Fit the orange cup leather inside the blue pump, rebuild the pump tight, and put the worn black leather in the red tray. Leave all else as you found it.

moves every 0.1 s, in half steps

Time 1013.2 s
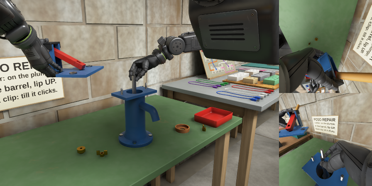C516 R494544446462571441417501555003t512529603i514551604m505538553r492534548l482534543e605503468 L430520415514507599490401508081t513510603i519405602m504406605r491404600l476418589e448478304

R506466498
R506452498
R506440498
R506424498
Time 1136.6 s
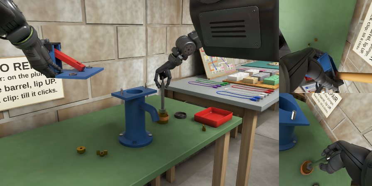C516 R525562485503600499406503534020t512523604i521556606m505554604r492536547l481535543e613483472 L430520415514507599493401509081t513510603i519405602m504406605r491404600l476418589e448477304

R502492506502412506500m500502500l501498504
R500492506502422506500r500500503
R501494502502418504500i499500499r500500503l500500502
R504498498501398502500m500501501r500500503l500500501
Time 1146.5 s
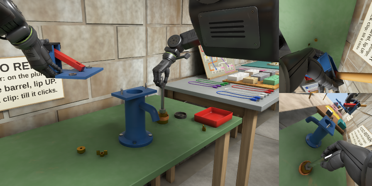C516 R524561486502600501412503452008t510529604i521550605m505548604r492534552l483534547e607490472 L430520415514507599493401508081t513510603i519405602m504406605r491404600l476418589e448477304

R502498495500612504500t505514495m500497499r500500498l500500498
R502498495498594505500t506516494i498490496m500496498r500500498l500500498
R503498492497582503500t506517493i497489495m500496498r500500498e503464503
R503498490496588502500r500500498l500500498e520526496
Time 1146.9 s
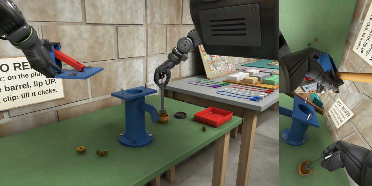C516 R525561486502600501400502505007t510529604i521550605m505547603r492534550l482534545e611479473 L430520415514507599493401508081t513510603i519405602m504406605r491404600l476418589e448476304

R502498495498604501500t507517494i497488496r500501498
R503498503503622501500l500501499
R503498507505636502500
R502498504504616505500e455548495
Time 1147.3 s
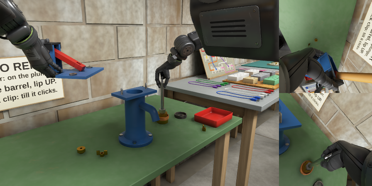C516 R525561486502600499427502568007t511530604i520551606m505547603r492535548l482535543e612489472 L430520415514507599493401508081t513510603i519405602m504406605r491404600l476418589e448477304

R501498502503574503500i498487495r499501499
Rt503508497i499493497m500498499r500501500
Rt500499500i499500500m500499500r500499500
Ri499501500m500501500r500499500
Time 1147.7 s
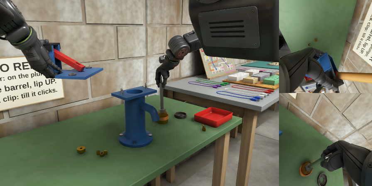C516 R524561486500600500452500588008t510529604i521551606m505547603r492535548l482535543e608492471 L430520415514507599493401509081t513510603i519405602m504406605r491404600l476418589e448477304

R506498500500500500500t501499500i499502500m500502500
R504498498500474500500t501499500i500502500m500503500
R504498498500430500500t501498500i500503500m500503500
R506498498500394500500t501496500i500504500m500505500e538464504
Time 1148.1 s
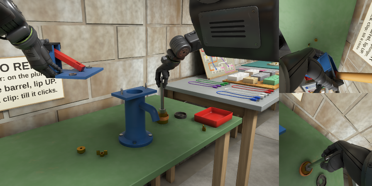C516 R524561486501600500440501580014t510526604i520554606m505550603r492534548l482535543e610491471 L430520415514507599493401508081t513510603i519405602m504406605r491404600l476418589e448477304

R506498498500382500500m500504500
R506496498499384503500m500502500
R505494502500396504500m500501501r500500503l500500502
R502492506502408504500t501500500m500501501l500499503
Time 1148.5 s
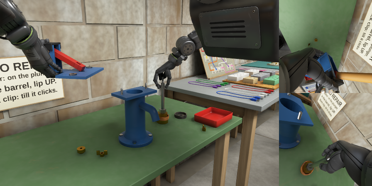C516 R525562485502600499403502524020t511523604i520557606m505554604r492534548l482535543e613482472 L430520415514507599493401508081t513510603i519405602m504406605r491404600l476418589e448477304

R500492506502416504500r500501504l501498504
R502496504501406502500i500499500m500501501r500499504l500499504
R504498498499386503500m500501501r500499504
R503496497497368503500
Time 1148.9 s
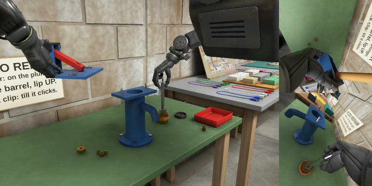C516 R525561487503600501405503470020t512523604i520556606m505555605r492534554l482533548e610488472 L430520415514507599493401509081t513510603i519405602m504406605r491404600l476418589e448477304

R502496495497360503500t501499500i500498499r500500502l500499502e391540488
R501496493497386503500t501504500i500494499m500495500
R501496493499432503500i500495500
Ri500496500m500495500
